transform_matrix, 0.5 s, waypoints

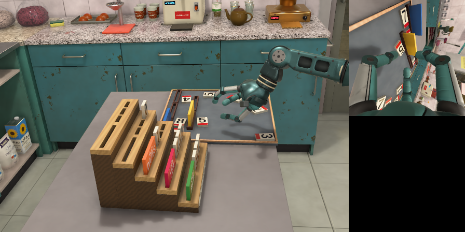R 457 -25 92, 86 -10 -51, 36 -59 72, 46, tips 0 -31 153, 27 16 152, -27 16 152. Base. Camera 179 1066 644, 34 -82 -46, -93 -35 -6
matrix: 0.371 0.361 0.856 0.457 0.802 -0.589 -0.099 -0.025 0.469 0.723 -0.508 0.092; gripper: 0.046; thumb: 0.000 -0.031 0.153; index: 0.027 0.016 0.152; middle: -0.027 0.016 0.152
base: 0.000 0.000 0.000

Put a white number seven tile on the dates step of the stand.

matrix: 0.860 -0.116 0.497 0.428 0.029 -0.961 -0.274 -0.089 0.509 0.250 -0.823 0.072; index: 0.027 0.015 0.152; middle: -0.027 0.015 0.152
